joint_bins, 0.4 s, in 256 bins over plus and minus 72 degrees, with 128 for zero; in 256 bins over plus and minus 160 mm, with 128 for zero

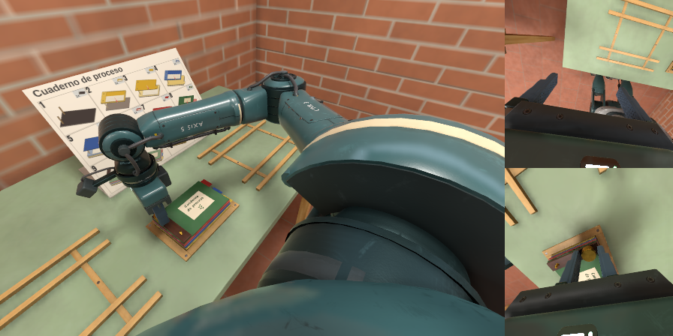R joints 80 46 -86 111 -98 89 166, 420 -176 54, 0 0 -100, 98 -19 -1, 32. L joints -9 121 41 120 -48 98 -134, 304 284 322, 0 0 -100, 0 -100 0, 110. Torso joints 353. Base. Head -54 43. Camera 78 -67 466, 43 -59 -68, -81 -59 0

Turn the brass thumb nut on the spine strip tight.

132 128 124 128 130 126 53 74 128 128 128 128 128 128 128 255 128 128 128 128 128 128
